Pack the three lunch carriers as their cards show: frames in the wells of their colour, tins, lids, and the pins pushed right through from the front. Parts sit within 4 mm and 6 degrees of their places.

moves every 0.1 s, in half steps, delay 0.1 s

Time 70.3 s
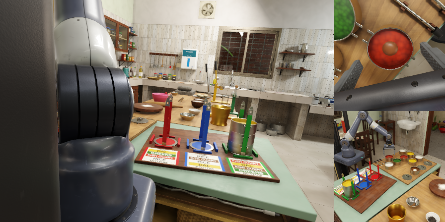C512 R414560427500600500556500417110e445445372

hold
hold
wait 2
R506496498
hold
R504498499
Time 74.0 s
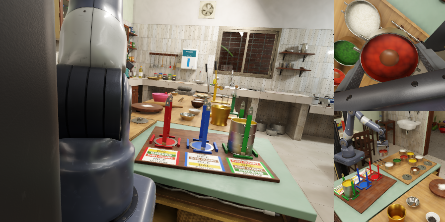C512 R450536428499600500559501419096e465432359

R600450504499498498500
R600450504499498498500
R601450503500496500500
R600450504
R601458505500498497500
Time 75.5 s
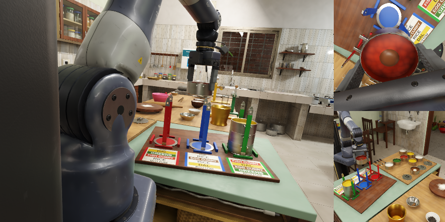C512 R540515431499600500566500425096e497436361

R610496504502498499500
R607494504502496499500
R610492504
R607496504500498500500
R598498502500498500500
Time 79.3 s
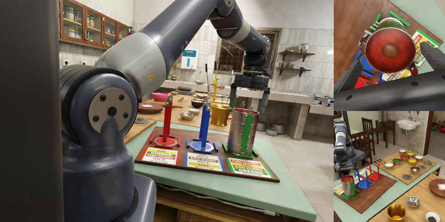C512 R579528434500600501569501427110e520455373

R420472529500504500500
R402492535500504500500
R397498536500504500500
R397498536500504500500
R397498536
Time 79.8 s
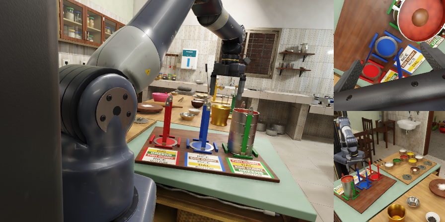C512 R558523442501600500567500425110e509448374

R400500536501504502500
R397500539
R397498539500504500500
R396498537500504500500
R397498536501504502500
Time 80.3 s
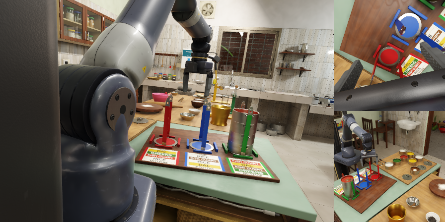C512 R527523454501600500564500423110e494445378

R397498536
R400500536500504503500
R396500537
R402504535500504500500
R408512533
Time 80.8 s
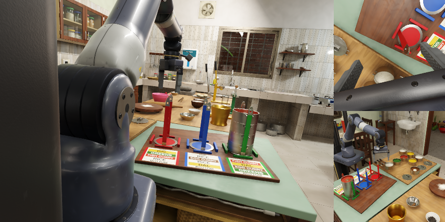C512 R502523463500600500561500421110e486447382

R415528530501502502500
R420550529501502502500
R421562528500504500500
R421566528
R421566528501502502500
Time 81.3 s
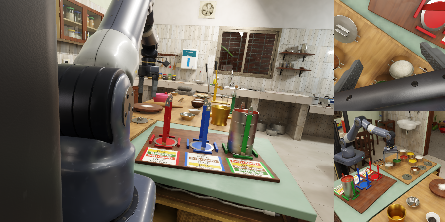C512 R476535473500600500559499419110e473457393

R421566528501502502500
R421566528501504502500
R423566527
R435560523
R458548514
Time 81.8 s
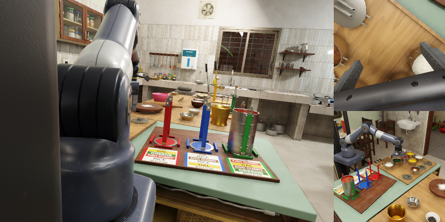C512 R457552481500600500557500418110e465469401

R479534505502502499500
R493514500
R499500498501500502500
hold
hold
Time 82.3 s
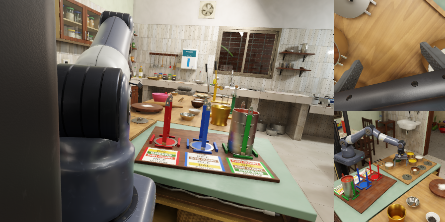C512 R450560483500600500556500417110e461475403

hold
hold
R504498499
hold
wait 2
B501503500
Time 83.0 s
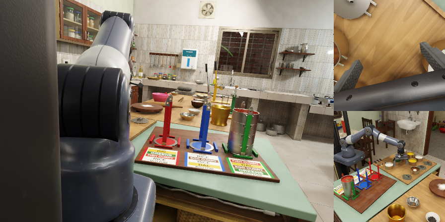C512 R451560483500600500556501417110e462475403

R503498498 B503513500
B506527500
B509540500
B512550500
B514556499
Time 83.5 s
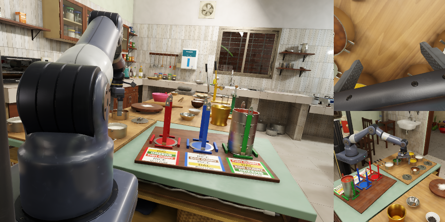C512 R438560487499600500556501417110e452475406

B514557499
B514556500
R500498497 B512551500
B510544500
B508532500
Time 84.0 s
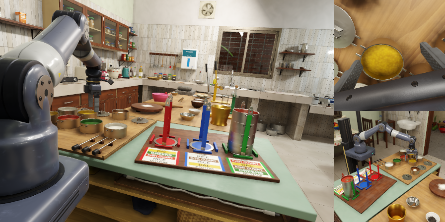C512 R408560495500600500556500417110e422475415

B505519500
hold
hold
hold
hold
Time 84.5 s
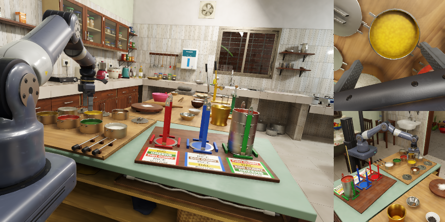C512 R402560497500600500556501417110e413474417

hold
hold
hold
R522506499
R539516499
R539526499
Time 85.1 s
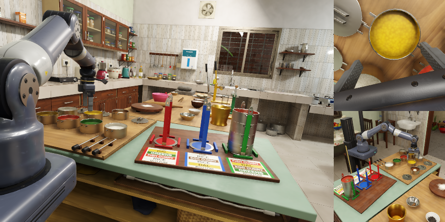C512 R405561497500600500556500417110e414475418

R528534497
R516536498
R506528498
R502514499
hold
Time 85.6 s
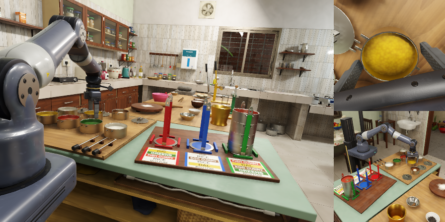C512 R409570497500600500556500417110e416478419

hold
R502500499500500500474
hold
R500498497
hold
hold
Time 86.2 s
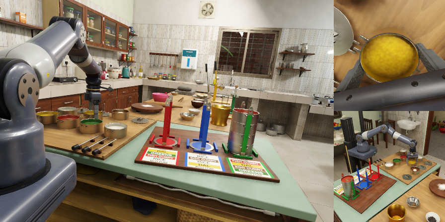C512 R409570497500600500556500417096e416478419

hold
R503484498
R508458497
R526440488
R555438474501498502500
R578444465
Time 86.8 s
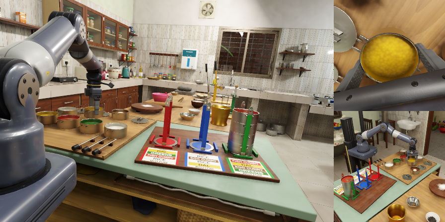C512 R412563496500600501556501417096e418473417

R586446462500498500500
R589448459499496498500
R591448458
R589450459500496500500
R589450459
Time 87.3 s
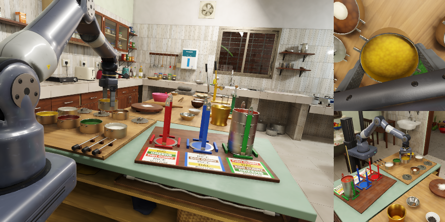C512 R434549486499600501558501419096e429458407

R591448458500498500500
R589450459499496498500
R589448459
R588450461500498500500
R589448459500496500500
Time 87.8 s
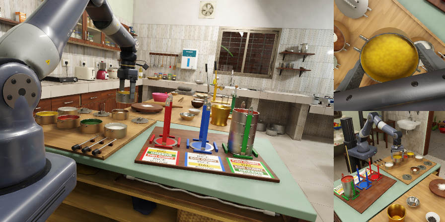C512 R461534474499600501561501421096e441448395

R589450459
R588450461500498500500
R589448459500496500500
R591452458
R592462457499496498500
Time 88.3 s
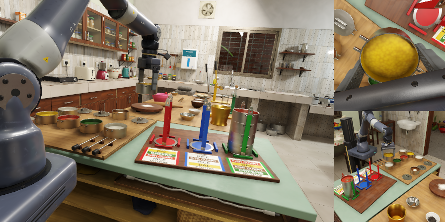C512 R483522464499600501564501423096e449445389

R597472456
R597484456502498499500
R598490455502496499500
R597492453500496500500
R598492455500496500500
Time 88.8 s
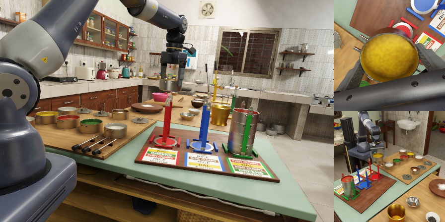C512 R512516451499600501566501425096e462447384

R598492455
R596490455499496498500
R594492456
R578502465
R554516475502498499500
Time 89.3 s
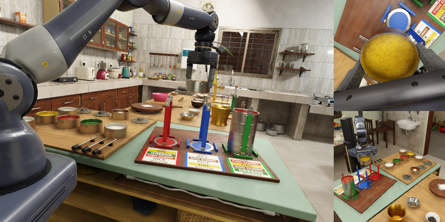C512 R538514439499600500569501427096e477456383

R527518485
R508508494
hold
hold
hold
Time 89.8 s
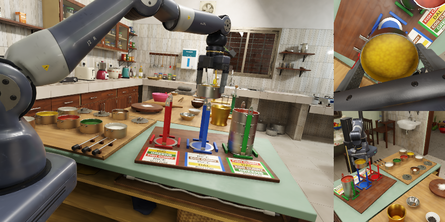C512 R544517436499600501569501428096e479458382

hold
hold
R496496498
hold
R496496498
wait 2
R499518498
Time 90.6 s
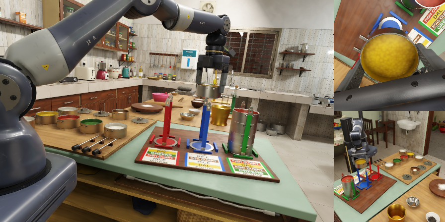C512 R543517436499600501569501428096e478457382

R500538497
R499556496
R498564497
R499570498
R499574498
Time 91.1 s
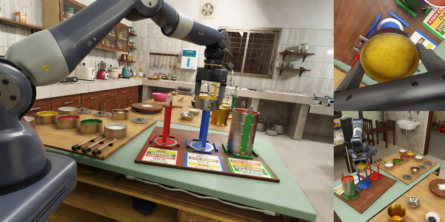C512 R544531436499600501569501428096e479458383

R497582500
R499590498
R499594498
R499588498
R499576498
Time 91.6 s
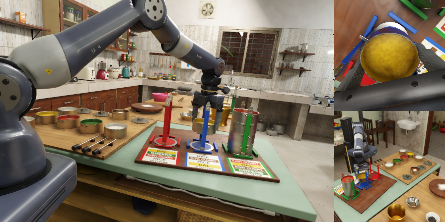C512 R544558436499600501569501428096e484467386

R499558498
R499534498
R496520498
R497508500
hold
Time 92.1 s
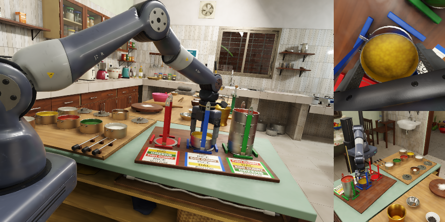C512 R543568436499600501569501428096e485471388

hold
R499498498500500500515
hold
hold
hold
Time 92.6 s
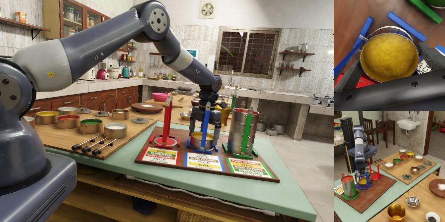C512 R543568436499600501569501428110e486471388

R499494498
R499468498
R497438500
R497412500
R496400498
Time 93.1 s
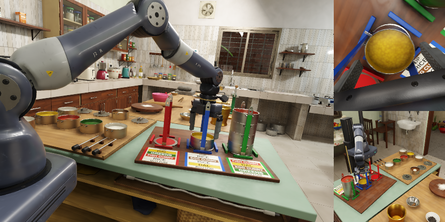C512 R543556436499600501569501428110e483466386

R492394499
R488394501
R484394502
R478400501500502500500
R467428502
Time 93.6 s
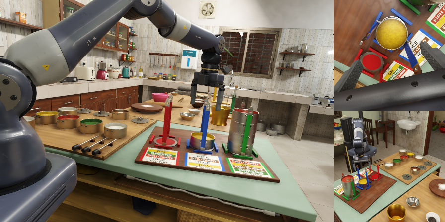C512 R541531437500600501569501428110e478458383

R452458505498502501500
R427482509498504501500
R404492511500506500500
R394496511500506500500
R392498512500506500500
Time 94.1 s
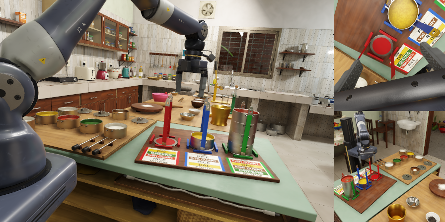C512 R519523440500600500566500425110e463445379

R393500514500506500500
R393500514
R399504512501504502500
R405512510501506502500
R415534510498506501500
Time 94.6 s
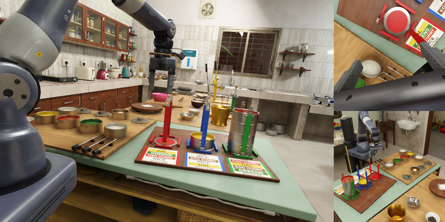C512 R493524443500600501562500422110e451438377

R420556509498504501500
R420570509500504500500
R420570509500504500500
R423568510501504502500
R421570511501504502500
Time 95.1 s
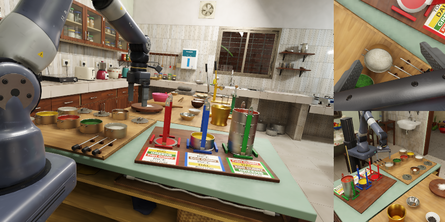C512 R469542447500600500559500419110e442438381

R422570508500504500500
R426568507500504500500
R446556505
R468544504
R486526501
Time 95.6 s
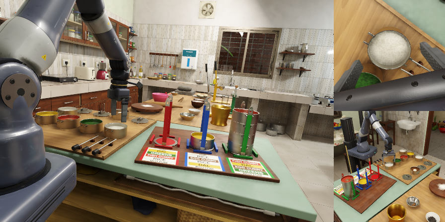C512 R453558449500600500556499417110e438441388

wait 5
R502498499
hold
R502500499
hold
hold
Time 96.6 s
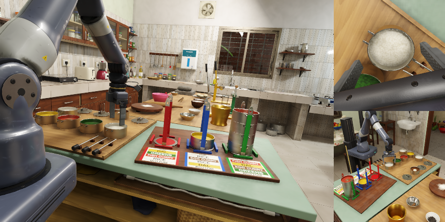C512 R452560449500600500556500417110e437443390

R501522494
R498544491
R500548493
R500536497500502500500
R500518497
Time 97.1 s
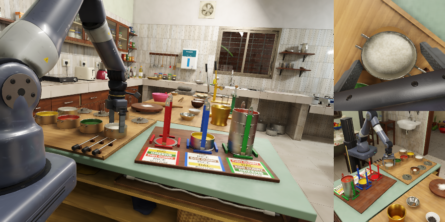C512 R452569448500600500556500417110e439447395

R499504498
hold
R502498499500500500474
R502498499
hold
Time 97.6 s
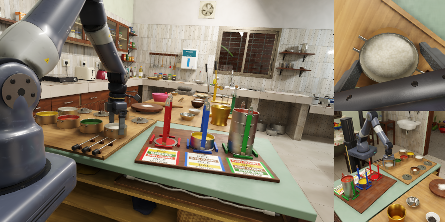C512 R452570448500600499556500417104e439447395

hold
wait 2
R502494499
R509472498
R522446496500498500500
R544424492
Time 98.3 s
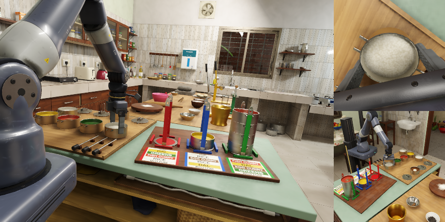C512 R454566448500600499556500417096e439445392

R562414489500496500500
R569412489
R573412491500496500500
R575414490500496500500
R572416490500496500500
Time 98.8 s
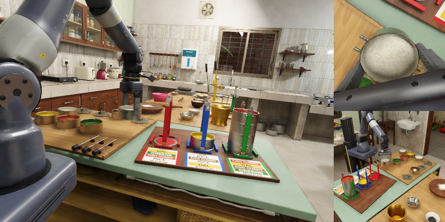C512 R471543446499600499559500419096e444438381

R570416491502496499500
R570416491
R569418489500496500500
R572426490
R583450488499496498500
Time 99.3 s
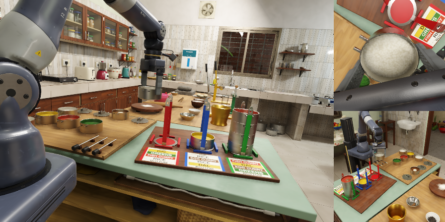C512 R488523443499600500561500421096e448436375

R595474487499494498500
R602488487500494500500
R607492486502496499500
R610492484502496499500
R608490485500494500500
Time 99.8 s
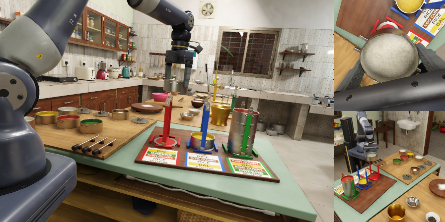C512 R518515440500600500565500424096e463444378

R605492485499494498500
R601496485499494498500
R573508488
R545520494502498499500
R519514496
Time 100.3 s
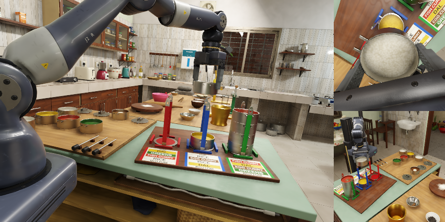C512 R542516436499600499569500427096e478457382

hold
hold
R497496500
R497500500
R497516500
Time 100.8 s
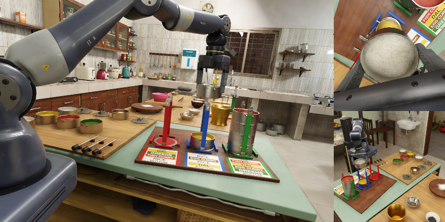C512 R544517436500600500569500427096e479458382

R497534500
R497552500
R497566500
R499572498
R498576497
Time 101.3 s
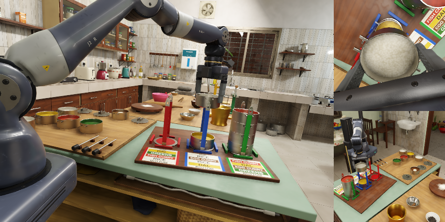C512 R544529436500600500569500427096e479459383

R499584498
R499590498
R499578498
R499560498
R499540498
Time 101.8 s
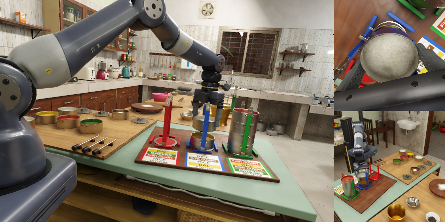C512 R544552436500600500569500428096e482464386

R499520498
R498508497
hold
hold
hold
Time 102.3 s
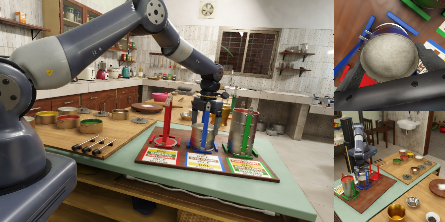C512 R544558436500600500569500428096e484467387

hold
R497496500
hold
R497496500
hold
hold
R499498498500500500515
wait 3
